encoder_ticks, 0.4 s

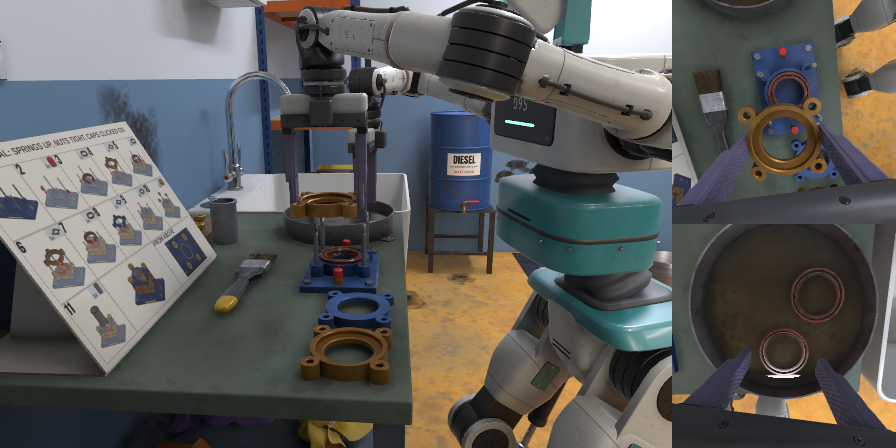R joints 118 66 -110 126 -78 88 82, 357 -273 64, 0 1 -100, -41 -91 -1, 89. L joints 106 13 -88 78 104 -99 -39, 483 29 143, 0 0 -100, -96 26 0, 94. Torso joints 304. Base. Camera 583 832 331, -13 -95 -27, -99 15 -2
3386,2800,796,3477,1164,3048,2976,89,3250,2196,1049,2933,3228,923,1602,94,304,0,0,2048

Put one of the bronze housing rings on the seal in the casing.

3387,2794,796,3477,1164,3051,2980,89,3248,2139,1046,2959,3235,948,1694,84,304,0,0,2048
